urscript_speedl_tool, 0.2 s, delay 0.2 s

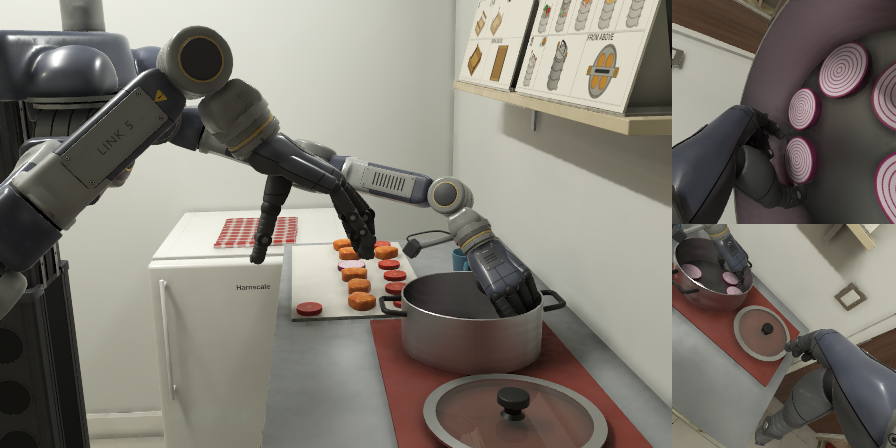R -34 219 738, 0 100 0, 98 0 22, 96, tips 15 -12 123, 21 106 124, 4 106 125, -13 107 122, -28 104 102. L 281 447 1041, 42 91 6, -15 0 99, 45, tips 15 -6 125, 15 -88 126, 6 -43 74, -10 -40 66, -21 -39 59. Base. Camera 490, -1 25 97, 100 2 0

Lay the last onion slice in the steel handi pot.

speedl(in_tool([0.000, 0.000, 0.000, 0.00, 0.00, 0.00]), a=5) # right
rq_move(0) # right
set_thumb([0.000, 0.000, 0.000]) # right
set_index([0.000, 0.000, 0.000]) # right
set_middle([0.000, 0.000, 0.000]) # right
set_ring([0.000, 0.000, 0.000]) # right
set_little([0.000, 0.000, 0.000]) # right
speedl(in_tool([-0.031, 0.043, -0.216, -0.03, -0.01, -0.06]), a=5) # left
rq_move(124) # left
set_thumb([0.000, 0.007, 0.000]) # left
set_index([0.000, -0.007, 0.000]) # left
set_middle([0.000, 0.000, 0.000]) # left
set_ring([0.000, 0.000, 0.000]) # left
set_little([0.000, 0.000, 0.000]) # left
set_base([0.000, 0.000, 0.00])
